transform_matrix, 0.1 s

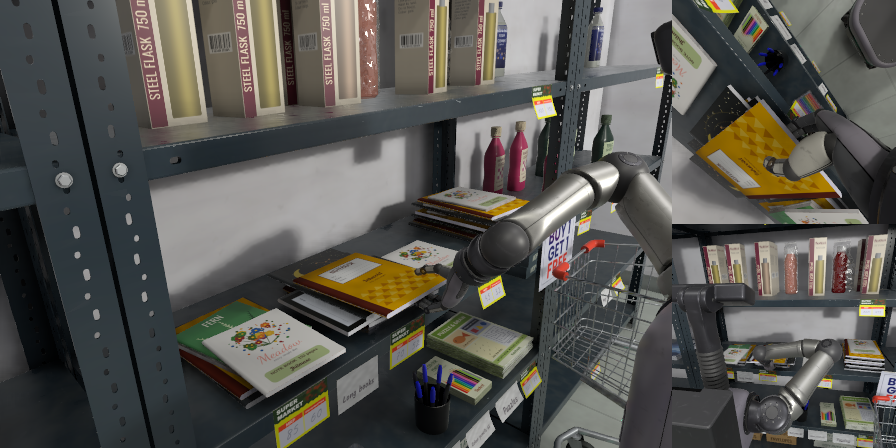R 490 -57 67, 99 0 -13, -13 -1 -99, 27, tips 13 20 104, 18 59 105, 4 59 105, -11 59 102. Base. Camera 26 596 459, 68 -65 -32, -70 -71 -5
matrix: 0.002 -0.131 0.991 0.490 -1.000 -0.008 0.001 -0.057 0.007 -0.991 -0.131 0.067; gripper: 0.027; thumb: 0.013 0.020 0.104; index: 0.018 0.059 0.105; middle: 0.004 0.059 0.105; ring: -0.011 0.059 0.102
base: 0.000 0.000 0.000

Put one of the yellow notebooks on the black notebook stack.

matrix: 0.005 -0.426 0.905 0.496 -1.000 -0.011 0.000 -0.056 0.010 -0.905 -0.426 0.055; gripper: 0.026; index: 0.017 0.059 0.105; middle: 0.003 0.058 0.105; ring: -0.010 0.059 0.102
